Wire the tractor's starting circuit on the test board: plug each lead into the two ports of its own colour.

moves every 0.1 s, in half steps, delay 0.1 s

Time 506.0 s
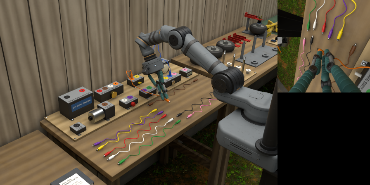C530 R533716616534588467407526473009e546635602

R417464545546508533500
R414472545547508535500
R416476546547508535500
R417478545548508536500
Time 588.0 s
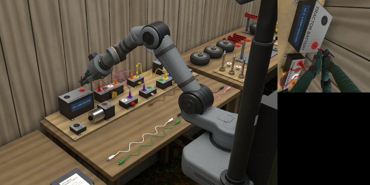C530 R433694610442568545420464451009e515611547

R501518490
R500518492
R500514497
R500510500
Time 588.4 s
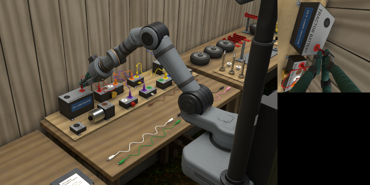C530 R433697609442568545421464451009e514612546

R500510500
R500514500
R501520499
R501526499
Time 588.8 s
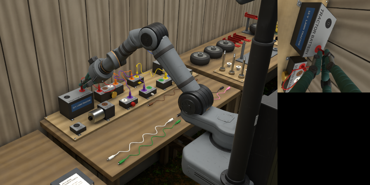C530 R433699609441567545421464451009e513612547

R500530500
R501536499
R501542499
hold
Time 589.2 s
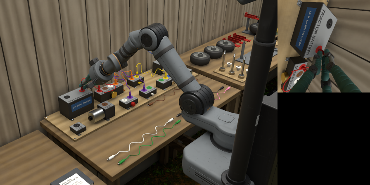C530 R433700608440566546421464450009e513613548

R501532499
R501522499
R500512500
R499504501
